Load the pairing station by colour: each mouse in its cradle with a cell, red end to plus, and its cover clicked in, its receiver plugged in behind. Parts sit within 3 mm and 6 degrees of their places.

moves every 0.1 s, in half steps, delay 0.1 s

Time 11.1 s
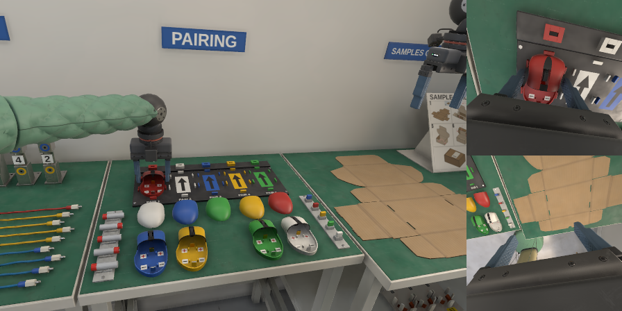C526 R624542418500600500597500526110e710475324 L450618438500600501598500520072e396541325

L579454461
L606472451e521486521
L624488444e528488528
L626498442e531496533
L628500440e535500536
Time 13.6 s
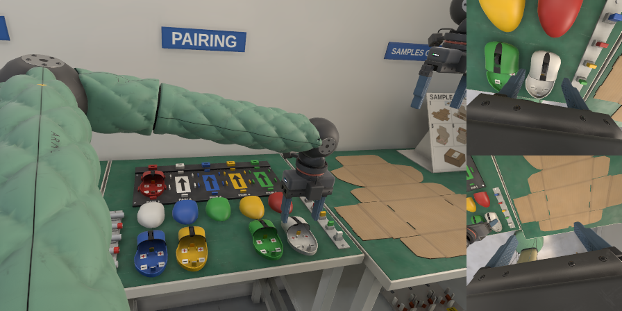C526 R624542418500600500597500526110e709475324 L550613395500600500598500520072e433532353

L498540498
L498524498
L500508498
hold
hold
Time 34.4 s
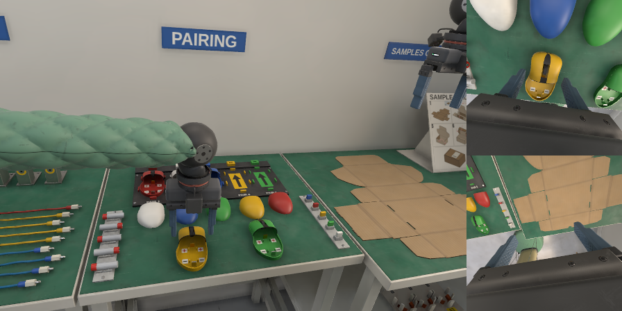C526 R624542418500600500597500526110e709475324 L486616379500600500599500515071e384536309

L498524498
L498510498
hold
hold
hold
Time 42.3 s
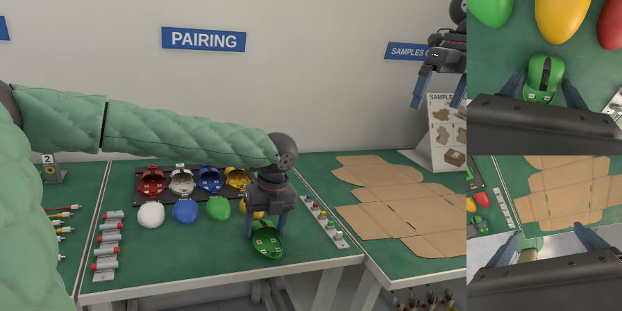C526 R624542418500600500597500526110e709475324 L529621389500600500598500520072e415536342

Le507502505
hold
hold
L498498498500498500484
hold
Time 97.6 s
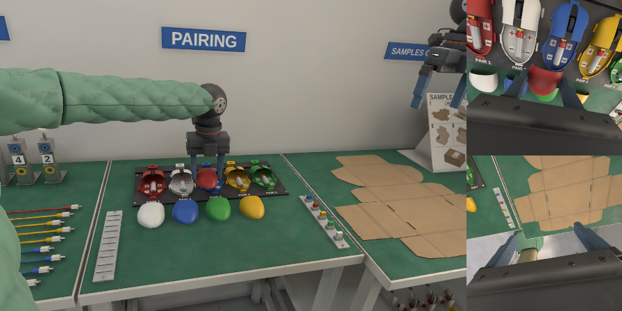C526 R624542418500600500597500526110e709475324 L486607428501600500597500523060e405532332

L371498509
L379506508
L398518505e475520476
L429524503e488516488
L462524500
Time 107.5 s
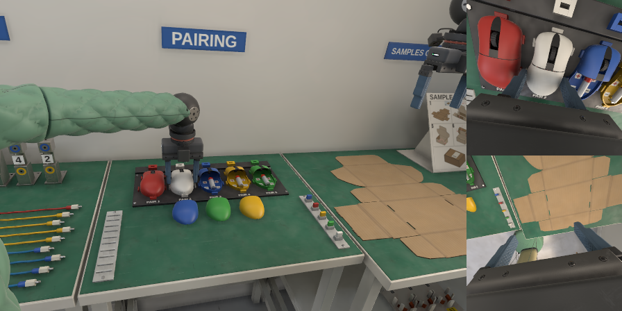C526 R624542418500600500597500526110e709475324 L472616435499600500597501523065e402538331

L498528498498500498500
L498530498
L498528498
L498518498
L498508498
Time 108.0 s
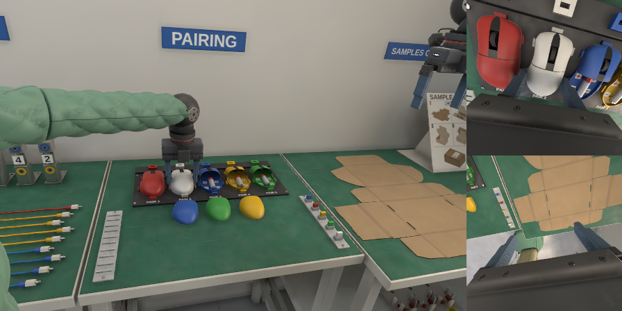C526 R624542417500600500597500526110e709475324 L472616435499600500597501523065e403539332

L498500498e507502507
L498494498e507498507
L499492496
hold
hold
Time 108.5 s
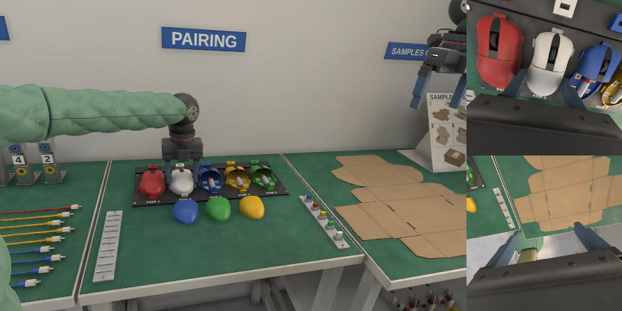C526 R624542418500600500597500526110e709475324 L472616435500600499597500523065e403538331

hold
hold
hold
L500502498
L500504498
L498502498
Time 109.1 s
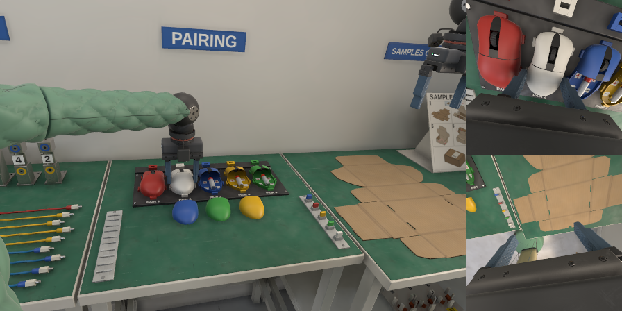C526 R624542418500600500597500526110e709475324 L472616435500600499597500523065e402538331

hold
hold
L498500498502500500512
hold
hold
hold
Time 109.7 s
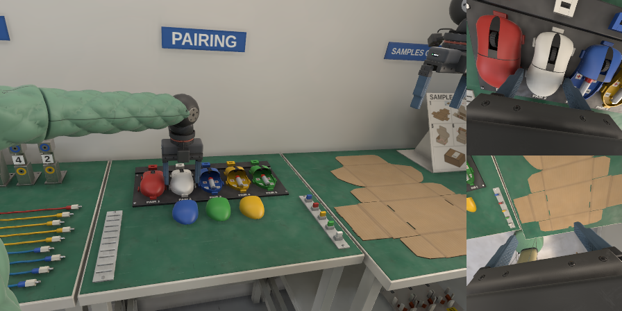C526 R624542418500600500597500526110e709475324 L472616435500600500597500523077e402538331

L501486494
L502468488
L508458459
L514460417500502500500e473480468
L521476388500504500500e462484456
L524492382500504498500e462494456
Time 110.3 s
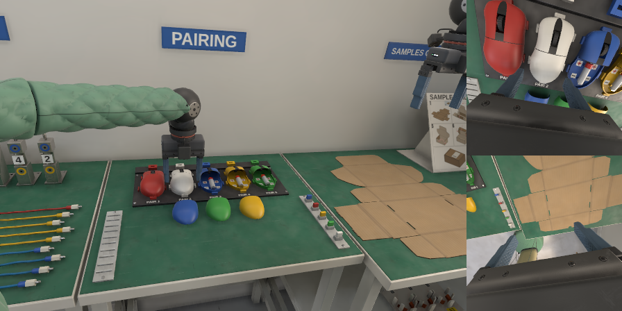C526 R624542418500600500597500526110e709475324 L474610427499600500597501523077e398534327

L521508404498504498500e471506467
L511520439
L506520471
hold
L501500496500500500500
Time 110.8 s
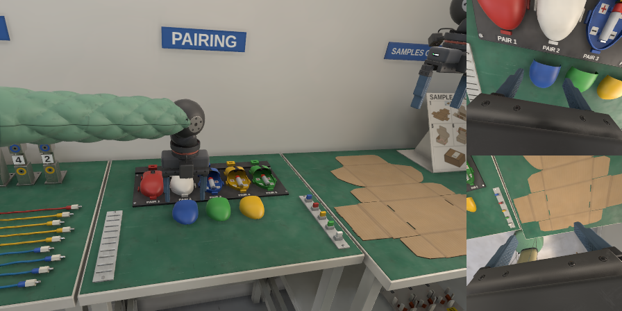C526 R624542418500600500597500526110e709475324 L478612407500600500598500520077e391534318

L499496496
hold
L499506496
L499524496
L499536496
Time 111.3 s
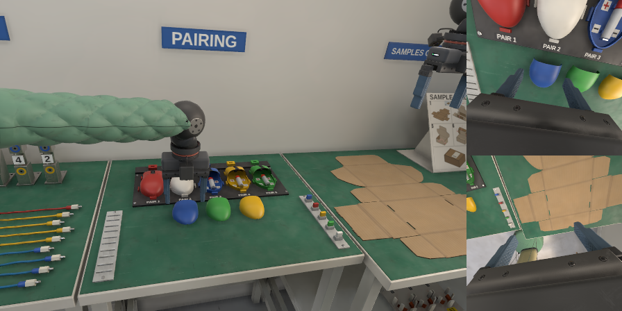C526 R624542418500600500597500526110e709475324 L478612407500600500598500520077e391534318

L498534498
L500524498
hold
L498500498
L498498498
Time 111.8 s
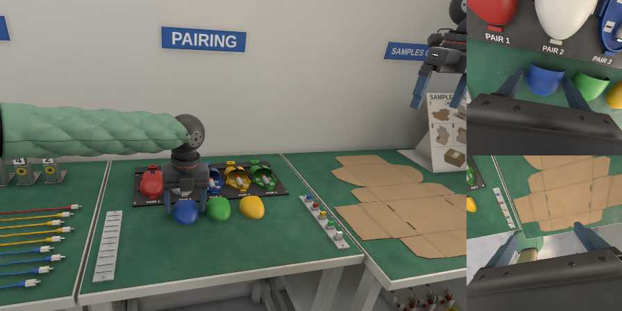C526 R624542418500600500597500526110e709475324 L478620406500600500598500520077e391538319

hold
hold
L498496498500500500477
hold
hold
hold
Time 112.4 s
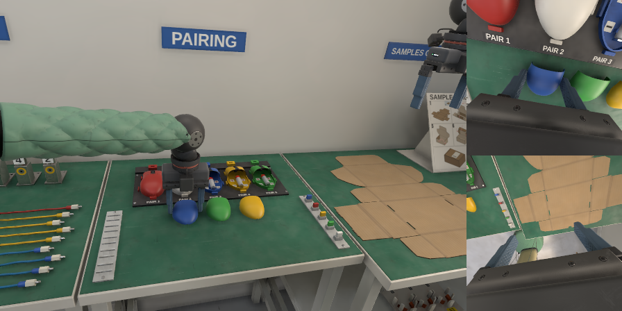C526 R624542418500600500597500526110e709475324 L478620406500600500598500520066e391538319

hold
hold
L498496498
L498480498e505490505
L500462500
L506444511
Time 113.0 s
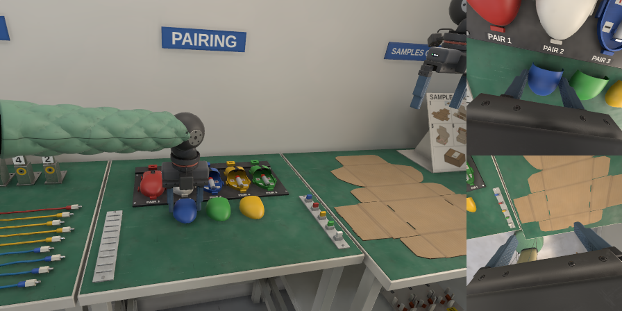C526 R624542418500600500597500526110e709475324 L478618407500600500598500520060e391537318

L512438526
L525446560500498500500
L539466591e570490575
L548486608500496500500
L548498608
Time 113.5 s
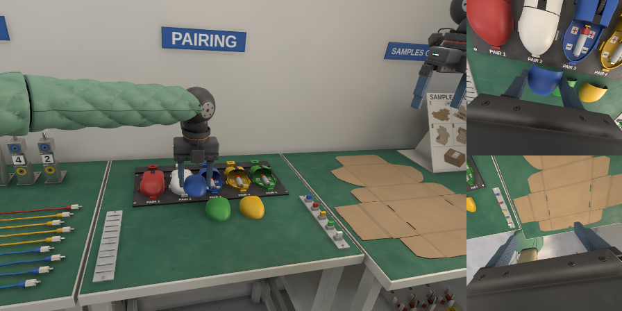C526 R624542418500600500597500526110e709475324 L484607421500600499598500521060e399532326

L541512593502496500500
L530520569
L516522541e545520539
L506522515
L500514502502500498504
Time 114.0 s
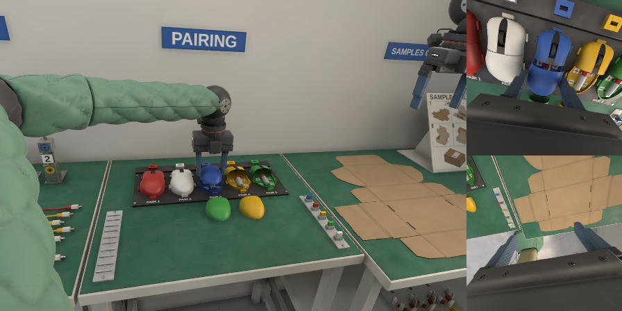C526 R624542418500600500597500526110e709475324 L492611440500600499597501523062e414535341

hold
hold
L498496498500500500490
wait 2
L498502498
L500508498500500502500
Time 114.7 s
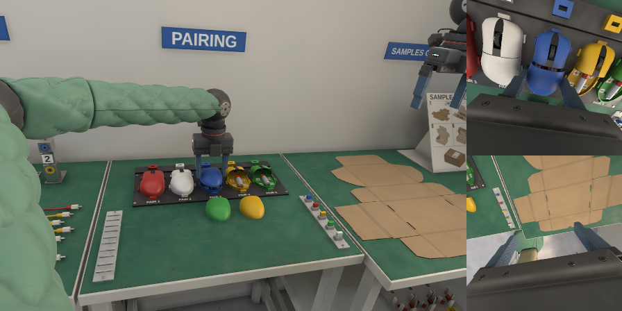C526 R624542418500600500597500526110e709475324 L493613440500600500597500523065e415536342

L500512498
L500512498
L498514498
L498518498500500502500
L498522498
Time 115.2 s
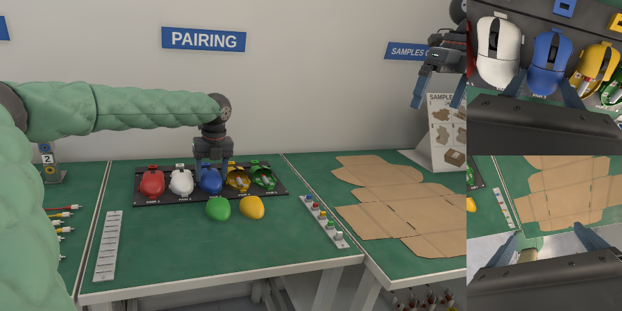C526 R624542418500600500597500526110e709475324 L493616440499600499597501523065e415538342

L498528498500500500500
L498528498
L498526498
L499516496
L499506496
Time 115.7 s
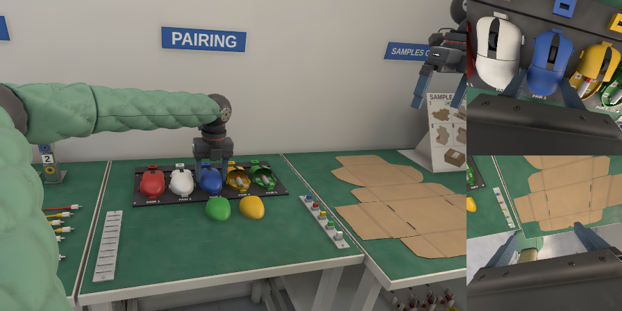C526 R624542417500600500597500526110e709475324 L493616440499600500597501523065e415538343

L499498496e507502505
L499492496e511496508
L499490496
hold
hold
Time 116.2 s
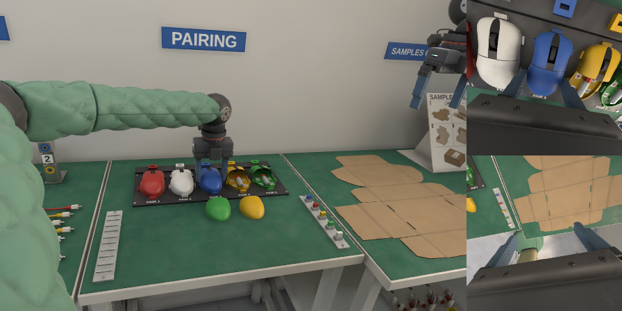C526 R624542418500600500597500526110e709475324 L493616440499600499597501523065e415537342

L500496498500500498500
hold
hold
L498496498
hold
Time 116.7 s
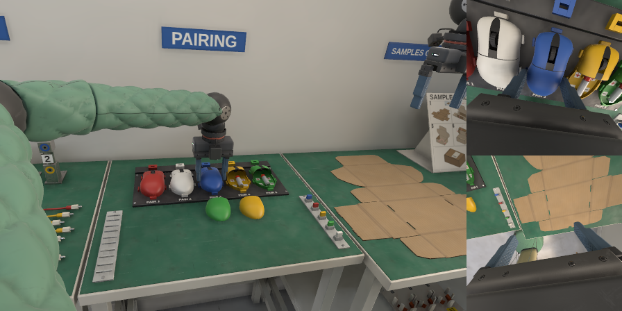C526 R624542418500600500597500526110e709475324 L493615440500600499597500523065e415537342

L498500498
L498504498
hold
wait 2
L498498498500500500512
hold
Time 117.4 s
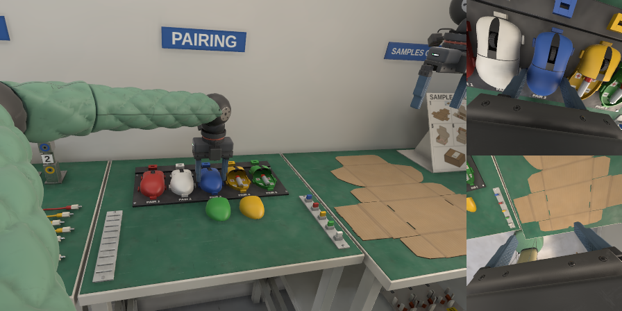C526 R624542418500600500597500526110e709475324 L493616440500600500597500523065e415537342

hold
hold
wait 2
L503488494
L507474491
L526462476
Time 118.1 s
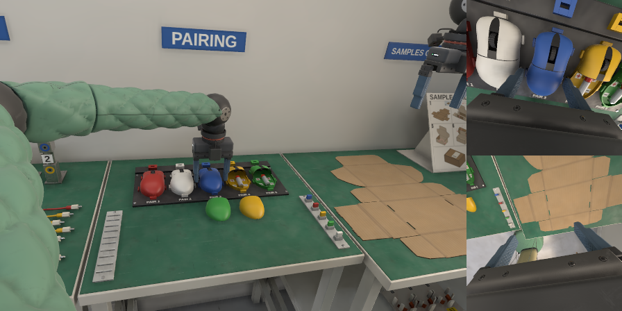C526 R624542418500600500597500526110e709475324 L493616440500600499597500523077e415537342

L556462452
L581470431500502500500e519482511
L595484419500504500500e524488516
L593496421e526496518
L583506430500502498500e527504520
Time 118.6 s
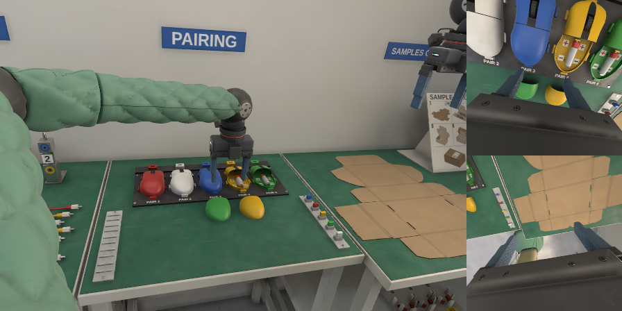C526 R624542418500600500597500526110e709475324 L508609428499600500598501522077e417532343

L563512447500502498500
L538516465
L517514482
L505506493
hold
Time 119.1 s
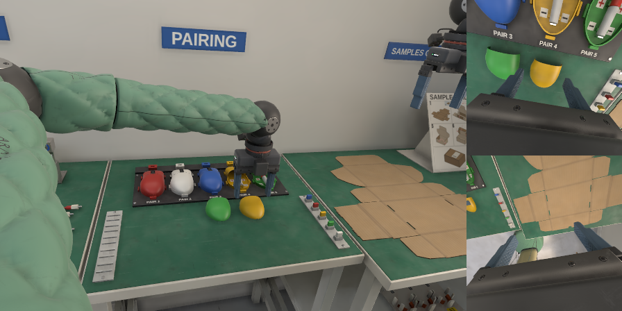C526 R624542418500600500597500526110e709475324 L522612416500600500598500521077e420532345

hold
L500514498
L500532498
L498540498
L498532498
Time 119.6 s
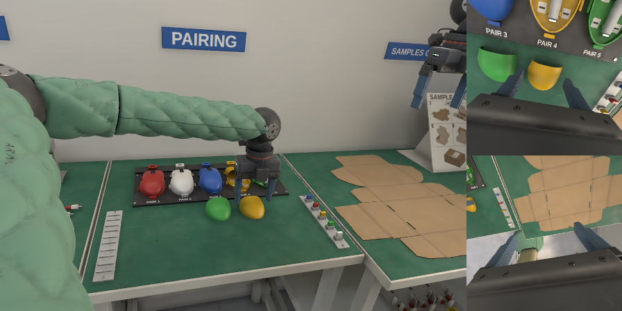C526 R624542418500600500597500526110e709475324 L523617416500600500598500521077e421534346

L498516498
hold
hold
L498498498500500500477
L498498498
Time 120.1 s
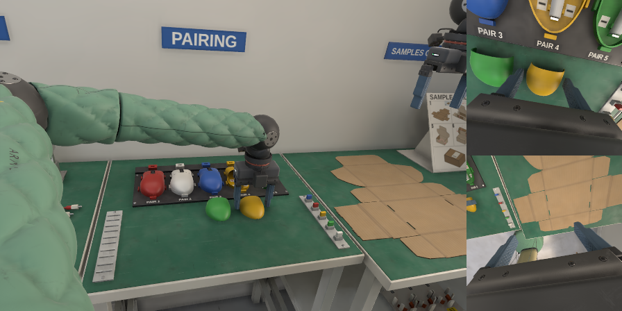C526 R624542418500600500597500526110e709475324 L523620416500600500598500521077e421537346

hold
hold
hold
hold
L498492498
L498476498e508488503
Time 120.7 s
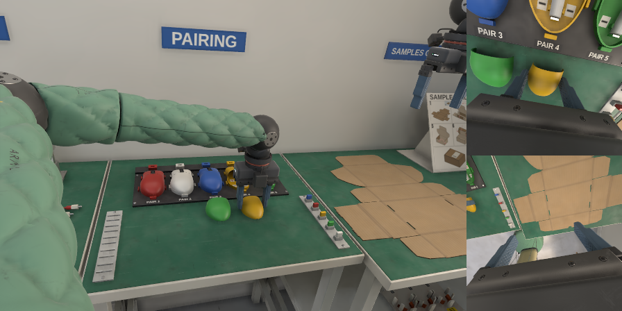C526 R624542418500600500597500526110e709475324 L523620416500600500598500521060e421537346

L498454502
L493436519
L485432544
L474452581500498500500
L465476610500496500500e542510529
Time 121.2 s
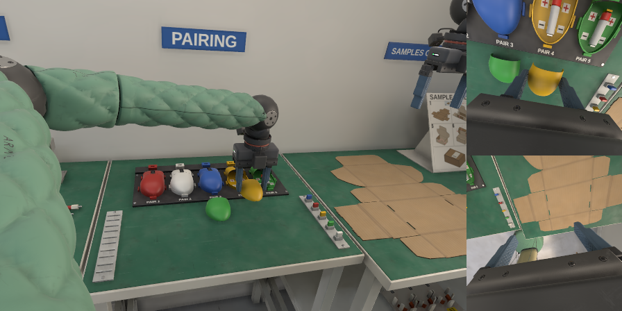C526 R624542418500600500597500526110e709475324 L521609420500600500598500521060e421532346

L463502614500496500500e548522533
L470518595502496500500e548528533
L481528558e535534525
L490526527e524528518
L495514503
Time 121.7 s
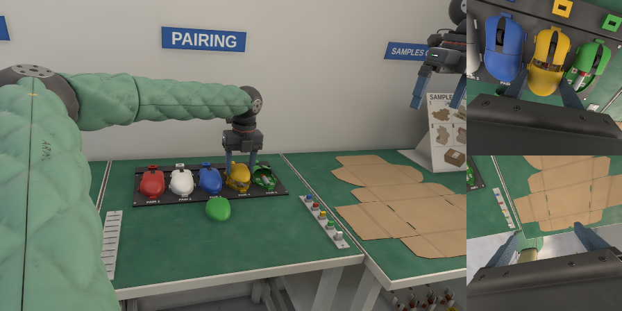C526 R624542418500600500597500526110e709475324 L514610445500600499597500524061e430535351

L498506498
hold
hold
L498504498
L498510498498498500500
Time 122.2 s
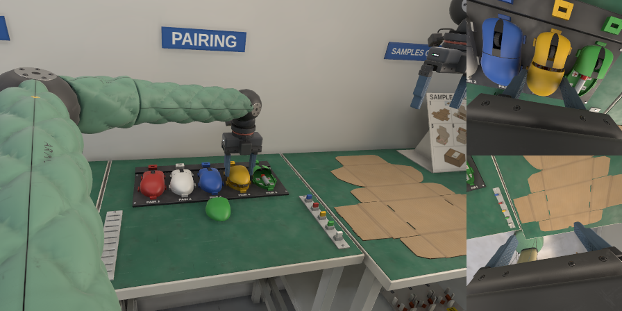C526 R624542418500600500597500526110e709475324 L514613445500600500597500524064e430536352

L498514498
L500512498
L501514496500500502500
L501514496
L499522496
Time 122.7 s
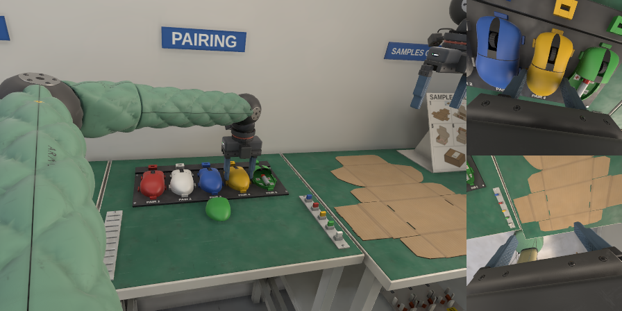C526 R624542418500600500597500526110e709475324 L514616446499600499597501525065e430538352

L498528498500500498500
L498528498
L498526498
L498516498
L498506498
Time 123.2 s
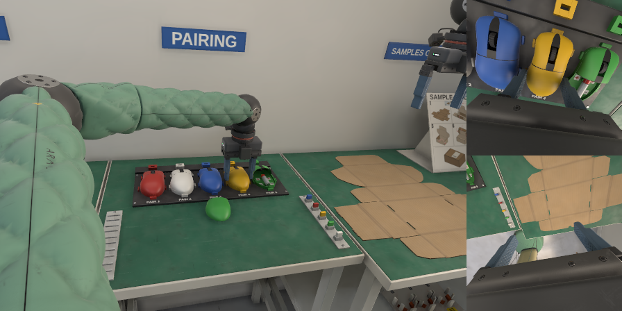C526 R624542417500600500597500526110e709475324 L514616445500600500597500524065e430539353

L499498496e509502505
L499492496e513498508
hold
hold
hold
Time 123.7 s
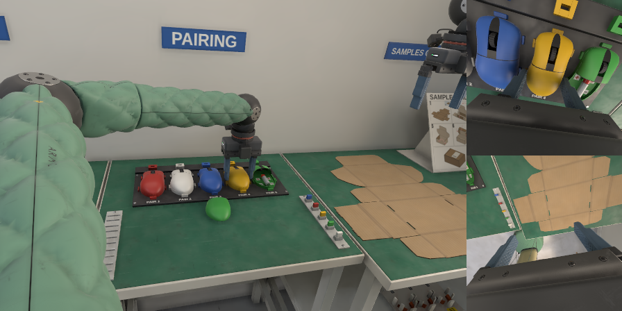C526 R624542418500600500597500526110e709475324 L514616445500600499597500525065e430538352

L498494498
hold
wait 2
L500500498
L500502498
L498502498
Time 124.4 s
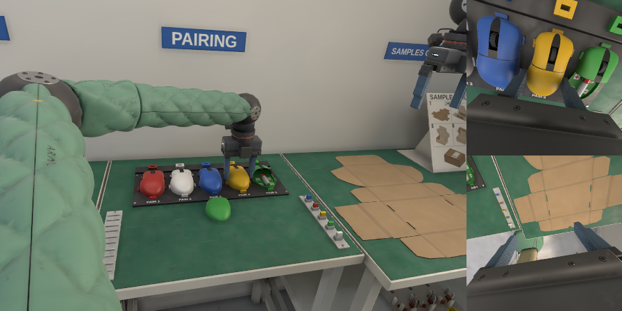C526 R624542418500600500597500526110e709475324 L514616445500600499597500525065e430538352

hold
hold
hold
L498498498500500500512
hold
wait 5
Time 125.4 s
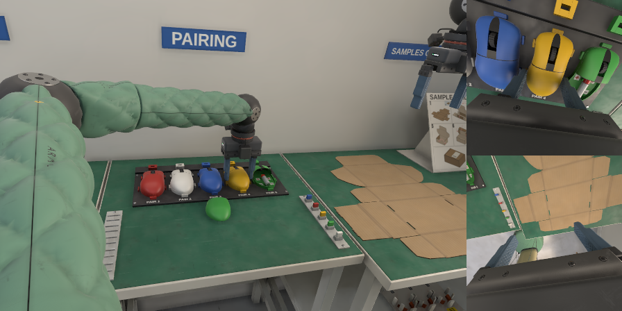C526 R624542418500600500597500526110e709475324 L514616445500600499597500525066e430538352

hold
L499488494
L498474490
L487462468
L471460435500502500500
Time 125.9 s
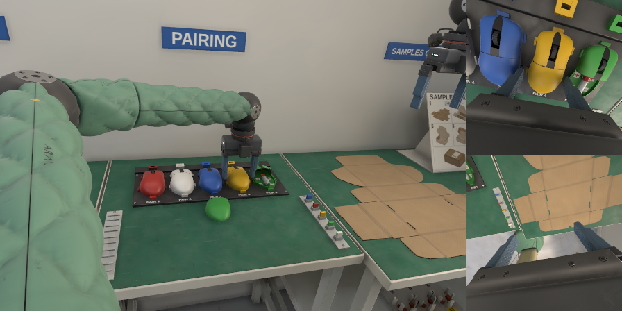C526 R624542418500600500597500526110e709475324 L513613444500600499597500524077e430537352

L456470404500504500500e432480453
L452482390500506500500e424486444
L452496390e427496445
L458506403500504500500e439502450
L469512427
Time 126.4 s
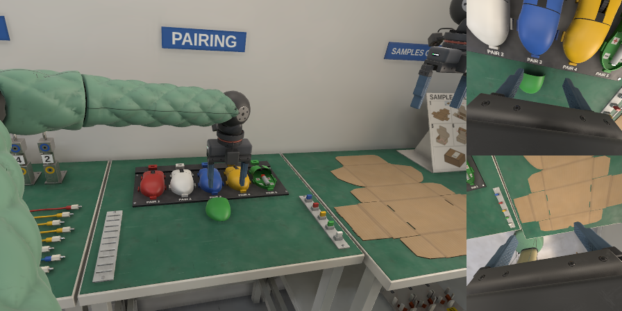C526 R624542417500600500597500526110e709475324 L503609420500600500598500521077e412532339

L481518453
L491516476498502500500
L496508489
hold
hold
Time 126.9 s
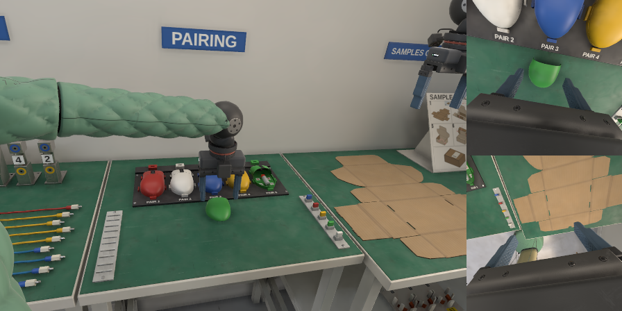C526 R624542418500600500597500526110e709475324 L500612412500600500598500519077e404533332

hold
L498514498
L497532495
L497540495
L498532498
L500518498
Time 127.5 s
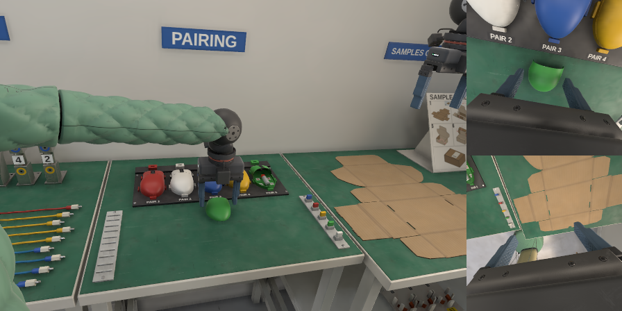C526 R624542418500600500597500526110e709475324 L499618412500600500598500520077e404536333

hold
hold
L498496498500500500477
hold
hold
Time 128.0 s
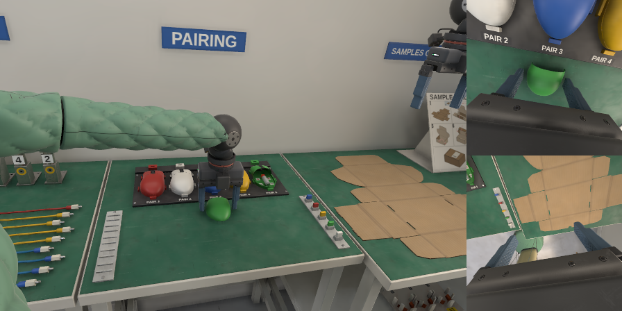C526 R624542418500600500597500526110e709475324 L499620412500600500598500520077e404537333

hold
hold
hold
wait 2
L498494498
L498478498
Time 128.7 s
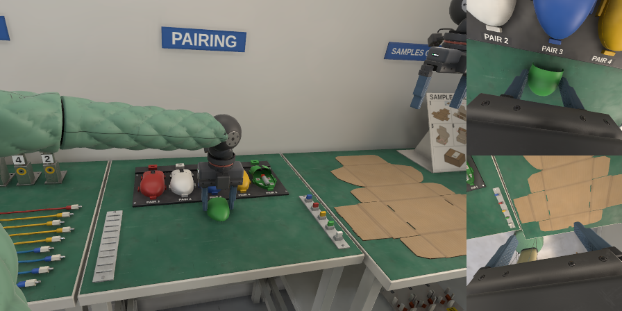C526 R624542418500600500597500526110e709475324 L499620412500600499598500520060e404537333

L502460500e509480505
L511442510
L525436524
L547448552500498500500
L570468575
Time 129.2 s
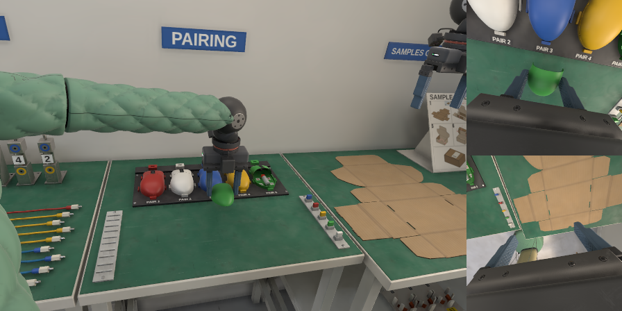C526 R624542418500600500597500526110e709475324 L503609415500600500598500520060e407532334

L586486590500498500500e605506580
L587494592502498500500e610512577
L585498592502498500500e613516572
L582502589e617524568
L570510575502498500500e605530556
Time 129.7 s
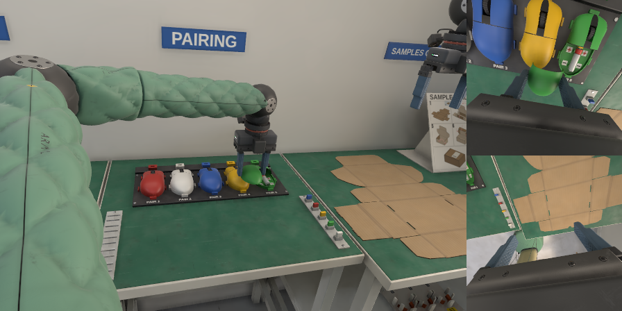C526 R624542418500600500597500526110e709475324 L522607437500600499598501521060e430532351

L556522559e590536546
L533526535e560530529
L514524516
hold
L498504498
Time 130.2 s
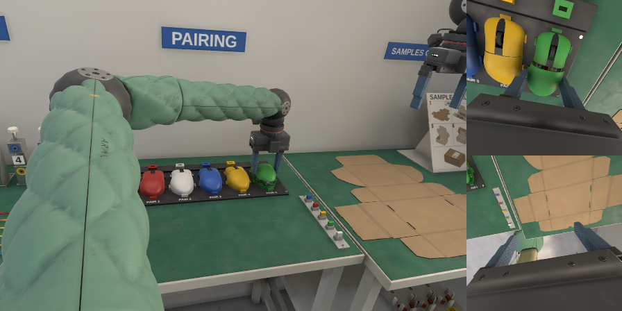C526 R624542418500600500597500526110e709475324 L534612450500600499597501522062e447536360

hold
hold
L500504498
L498512498
L498514498
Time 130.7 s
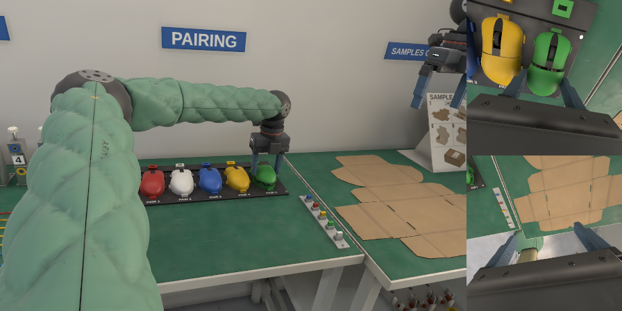C526 R624542418500600500597500526110e709475324 L535614450500600499598501522065e447537360

L498512498
L498512498
L499516496500500502500
L499522496500500502500
L499528496500500500500
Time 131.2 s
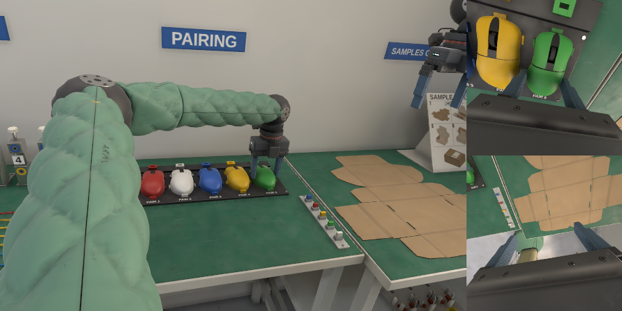C526 R624542417500600500597500526110e709475324 L535616450499600500597501522065e447539361

L499528496
hold
L499518496
L499506496
L499498496e510504503
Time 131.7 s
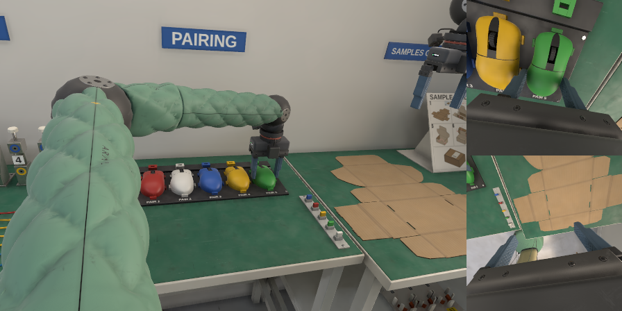C526 R624542418500600500597500526110e709475324 L535616450499600501597500522065e447540361

L499492496e513502506
Le513504506
hold
hold
hold
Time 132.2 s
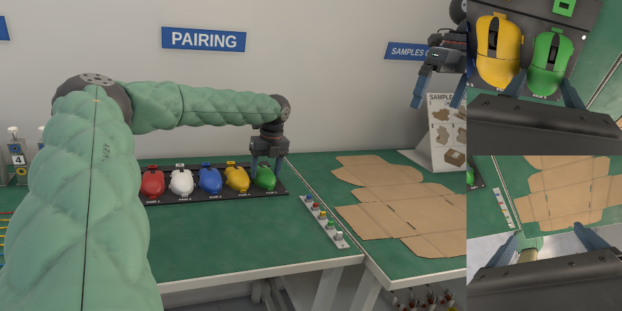C526 R624542418500600500597500526110e709475324 L535616450499600500598501522065e447539360

hold
hold
L498500498
L498502498
L498502498
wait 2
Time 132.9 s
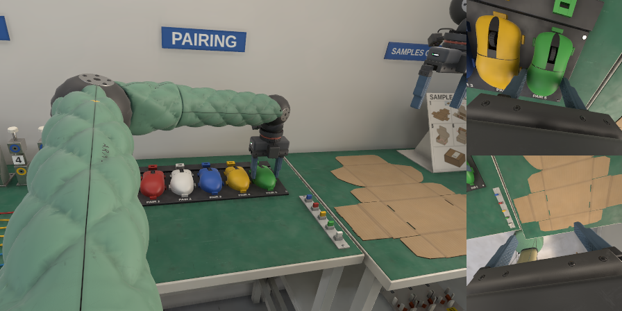C526 R624542418500600500597500526110e709475324 L534616450500600500597500522065e447539360

L498500498500500500512
hold
hold
hold
L501488496
L503472492
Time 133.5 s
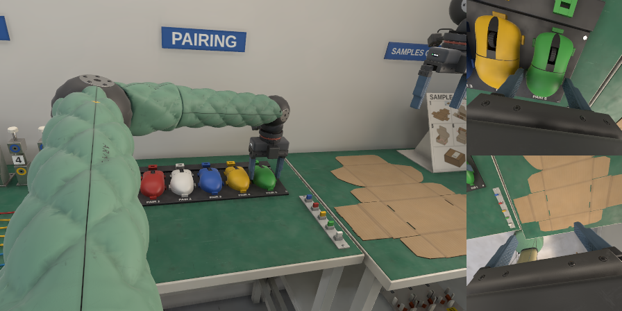C526 R624542418500600500597500526110e709475324 L534617450500600500597500522077e447539360

L520462477
L543460454e518484505
L569468431e521482505
L581480421e527488508
L585492416e533494511
